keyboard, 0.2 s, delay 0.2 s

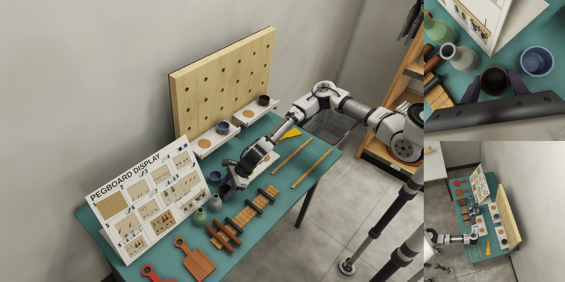R 62 1033 763, -52 85 -14, -25 0 97, 57. Base. Camera 1801, 1 70 72, 100 -1 0

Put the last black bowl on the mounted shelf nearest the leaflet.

> a3 r26 w6 e3 x10
